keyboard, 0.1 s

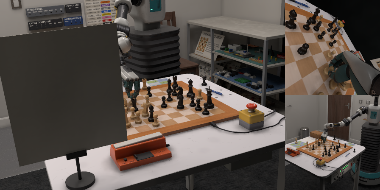R -90 535 1525, -8 99 -12, 78 -1 -62, 7, tips 15 37 124, 24 62 125, 6 56 125, -10 42 56, -22 42 51. Base. Camera 591, -2 33 94, 100 7 0

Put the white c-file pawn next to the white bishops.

> f1 x7 thumb 0 -5 2 index 1 3 1 middle 0 2 1
